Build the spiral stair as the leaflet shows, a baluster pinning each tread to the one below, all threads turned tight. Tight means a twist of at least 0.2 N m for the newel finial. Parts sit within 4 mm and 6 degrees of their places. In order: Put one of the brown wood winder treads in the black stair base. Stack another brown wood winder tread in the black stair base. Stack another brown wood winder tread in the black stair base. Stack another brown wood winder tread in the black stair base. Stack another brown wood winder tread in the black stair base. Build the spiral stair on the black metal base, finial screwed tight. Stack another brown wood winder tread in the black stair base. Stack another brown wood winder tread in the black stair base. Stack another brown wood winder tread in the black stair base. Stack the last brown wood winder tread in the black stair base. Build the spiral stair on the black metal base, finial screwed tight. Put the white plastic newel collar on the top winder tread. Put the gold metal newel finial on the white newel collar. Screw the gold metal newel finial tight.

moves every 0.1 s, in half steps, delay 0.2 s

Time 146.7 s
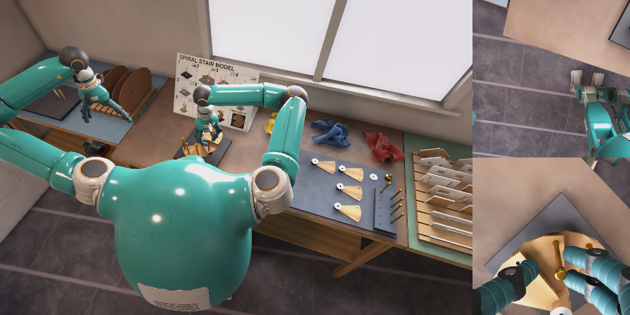C554 R470704418500600499411499455020t500481646i512518647m488518647e544640409 L384663412500600501600500494126t500575645i512426647m488426647e330624363

R504438499
R509430496e507454491
R531450492500504500500
R557476486500508500500
R591496480499512498500
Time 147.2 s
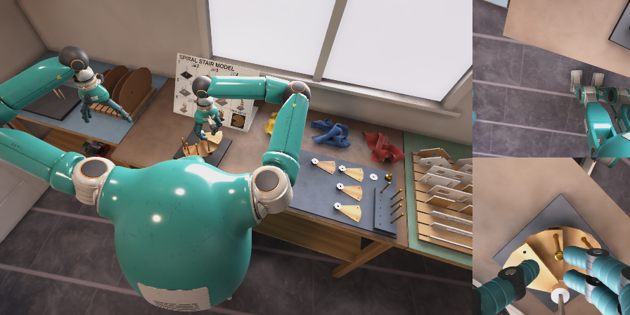C554 R471693418500600500411500455020t500481646i512518647m488518647e545633408 L384663412500600501600500494126t500575645i512426647m488426647e330624363

R615508475499514498500
R624514471500516500500
R628514470500516500500e611494412
R628512470499514498500
R626512470499514498500
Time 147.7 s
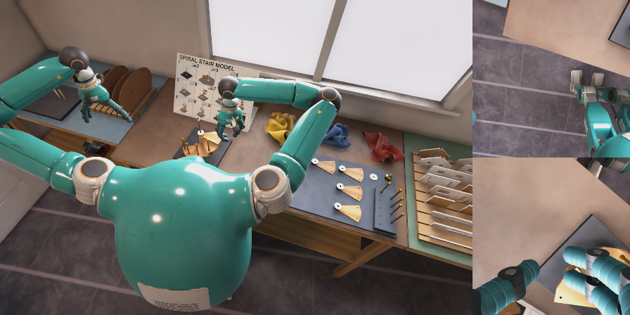C554 R495691412500600500406500465020t500481646i512518647m488518647e568632395 L384663412500600501600500494126t500575645i512426647m488426647e330624363

R626514470500516500500
R628514470500516500500
R628512470499516498500
R628512470499516498500
R630512471499516498500
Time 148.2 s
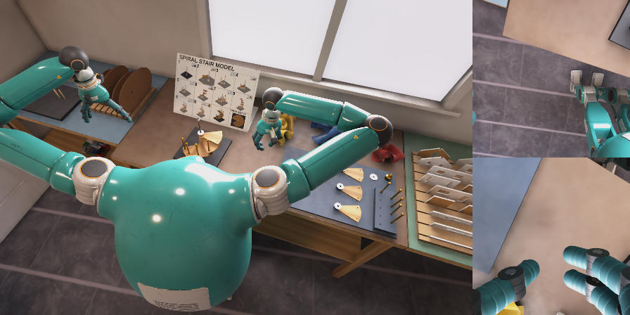C554 R530695404499600500402499479020t500481646i512518647m488518647e593630364 L384663412500600501600500494126t500575645i512426647m488426647e330624363

R628512470499516498500
R628512470499516498500
R628512470500516500500
R628512470502516499500e488482425
R628512470501516497500
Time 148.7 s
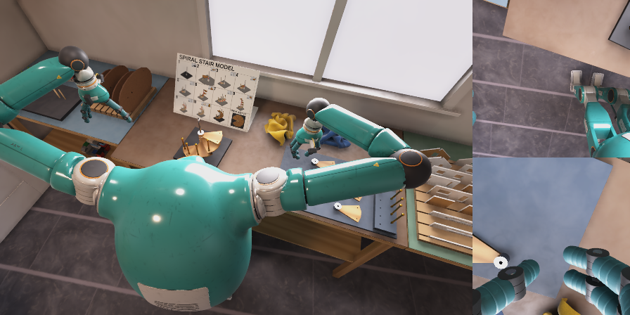C554 R564698396500600500400500494020t500481646i512518647m488518647e598623331 L384663412500600501600500494126t500575645i512426647m488426647e330624363

R626510470499514498500
R628512470499516498500
R628512470500516500500
R628512470500516500500
R626512470499516498500
